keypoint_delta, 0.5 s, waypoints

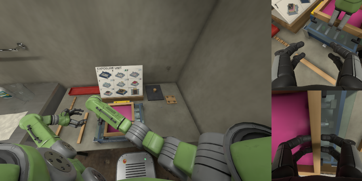R -223 713 281, 8 100 0, -99 8 -7, 15, tips 18 -16 130, 18 16 130, -18 16 130, -18 -16 130. L -403 663 275, 58 71 40, 57 0 -82, 70, tips 19 43 147, 18 -43 146, -18 -43 146, -18 43 146. Base. Camera 833, 0 78 63, 100 0 0

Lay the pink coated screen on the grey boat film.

R500516500487502499516500502t500522482i500465469m500465468r500535472 L500500500503500496498500504t500500500i500500500m500500500r500501500 B500500500
